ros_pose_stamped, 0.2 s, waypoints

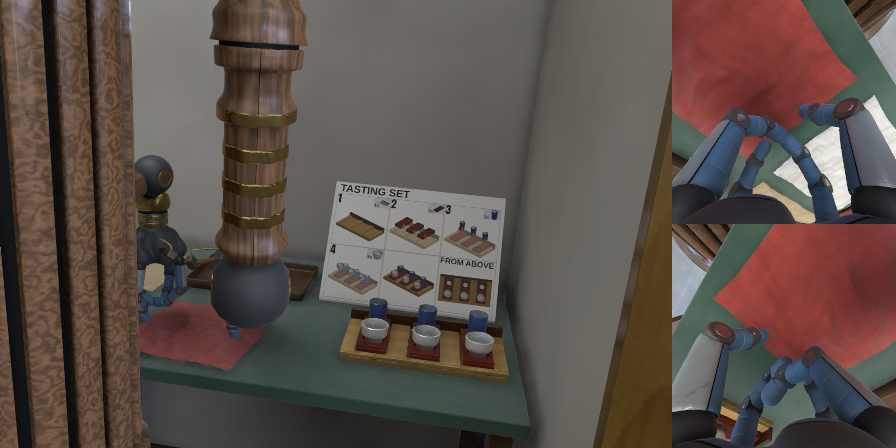R 479 -22 45, 0 0 -100, 99 14 0, 65, tips 0 -42 179, -20 0 121, 0 42 179, 3 0 153. L 457 174 46, 0 0 -100, -99 -15 0, 65, tips 0 42 179, 7 0 160, 0 -42 179, -7 0 160. Base. Camera -587 -576 617, 91 31 -28, 34 -94 6
right_pose: {position: {x: 0.4791, y: -0.0217, z: 0.0455}, orientation: {x: -0.656, y: -0.755, z: 0.002, w: 0.000}}
right_gripper: {position: 0.0648}
right_thumb: {thumb_x: 0.0000, thumb_y: -0.0419, thumb_z: 0.1790}
right_index: {index_x: -0.0200, index_y: 0.0000, index_z: 0.1215}
right_middle: {middle_x: -0.0004, middle_y: 0.0425, middle_z: 0.1787}
right_ring: {ring_x: 0.0030, ring_y: 0.0000, ring_z: 0.1525}
left_pose: {position: {x: 0.4569, y: 0.1742, z: 0.0462}, orientation: {x: 0.757, y: -0.654, z: 0.000, w: 0.003}}
left_gripper: {position: 0.0647}
left_thumb: {thumb_x: 0.0000, thumb_y: 0.0421, thumb_z: 0.1790}
left_index: {index_x: 0.0073, index_y: 0.0000, index_z: 0.1599}
left_middle: {middle_x: 0.0000, middle_y: -0.0422, middle_z: 0.1786}
left_ring: {ring_x: -0.0072, ring_y: 0.0000, ring_z: 0.1599}
base: {forward: 0.0000, left: 0.0000, turn_left: 0.000}

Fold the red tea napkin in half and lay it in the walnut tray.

right_pose: {position: {x: 0.4790, y: -0.0216, z: 0.0344}, orientation: {x: -0.659, y: -0.752, z: 0.002, w: 0.000}}
right_gripper: {position: 0.0654}
right_thumb: {thumb_x: 0.0000, thumb_y: -0.0418, thumb_z: 0.1791}
right_index: {index_x: -0.0230, index_y: 0.0000, index_z: 0.1175}
right_middle: {middle_x: -0.0004, middle_y: 0.0427, middle_z: 0.1794}
right_ring: {ring_x: 0.0090, ring_y: 0.0000, ring_z: 0.1455}
left_pose: {position: {x: 0.4565, y: 0.1740, z: 0.0347}, orientation: {x: 0.754, y: -0.657, z: 0.001, w: 0.002}}
left_gripper: {position: 0.0651}
left_thumb: {thumb_x: 0.0000, thumb_y: 0.0426, thumb_z: 0.1787}
left_index: {index_x: 0.0003, index_y: 0.0000, index_z: 0.1546}
left_middle: {middle_x: 0.0000, middle_y: -0.0421, middle_z: 0.1787}
left_ring: {ring_x: -0.0003, ring_y: 0.0000, ring_z: 0.1546}
